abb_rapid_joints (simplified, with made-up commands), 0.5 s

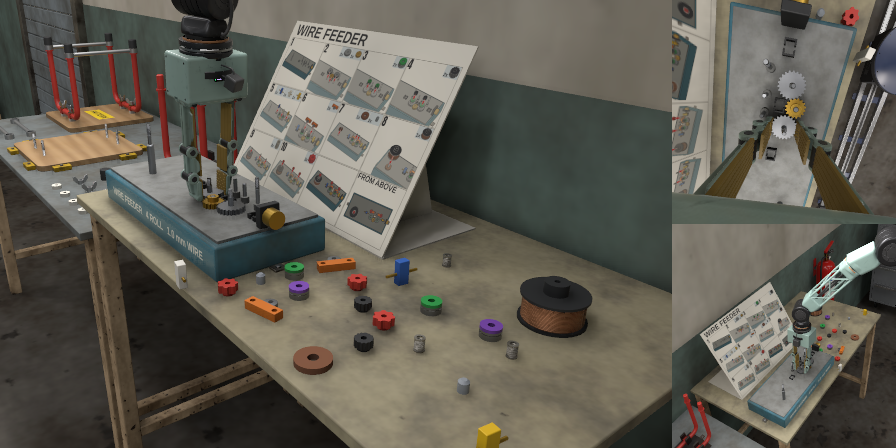R joints -25 49 88 6 41 -71, 820 391 920, -1 7 -100, -100 -4 0, 44. Torso joints 157. Base. Camera 309 -643 1308, 57 73 -38, 79 -61 1
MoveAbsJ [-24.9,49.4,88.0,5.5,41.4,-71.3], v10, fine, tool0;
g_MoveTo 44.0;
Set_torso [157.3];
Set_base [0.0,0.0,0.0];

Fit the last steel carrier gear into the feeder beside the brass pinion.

MoveAbsJ [-24.9,49.5,88.2,5.6,40.9,-71.4], v10, fine, tool0;
g_MoveTo 59.0;
